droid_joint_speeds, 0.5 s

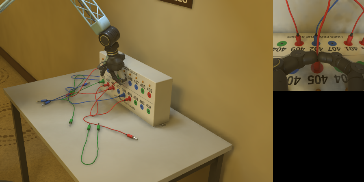R joints -12 47 -30 103 -122 -35 25, 776 -85 160, 22 10 -97, -16 98 7, 0, tips 0 -14 157, 30 122 159, 0 8 160, -30 120 160. Torso joints 663. Base. Camera 137 -1589 888, 40 81 -43, 90 -43 3

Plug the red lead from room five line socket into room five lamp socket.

[-0.01, 0.03, -0.01, -0.05, -0.01, -0.02, 0.03, 1.00, 0.000, 0.000, 0.000, 0.000, 0.007, -0.004, 0.000, 0.000, 0.000, 0.000, 0.007, -0.005, 0.000, -0.001, 0.000, -0.002]
